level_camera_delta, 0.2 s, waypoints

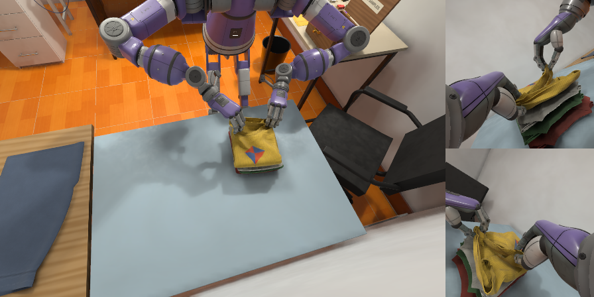R 80 631 441, 38 89 -26, 63 -45 -64, 3, tips 16 41 122, 21 58 124, 4 59 124, -13 56 122. L 207 676 488, -22 74 -64, 11 67 73, 5, tips 16 -38 124, 21 -58 125, 4 -58 125, -13 -54 122. Base. Camera 758, 3 88 48, 100 -4 0

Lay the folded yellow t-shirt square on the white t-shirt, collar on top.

R499500500500500500498t500504499i500497499m500499500r500501500 L500500500500500500515t499508500i500495500m500493500r500489500 B500500500
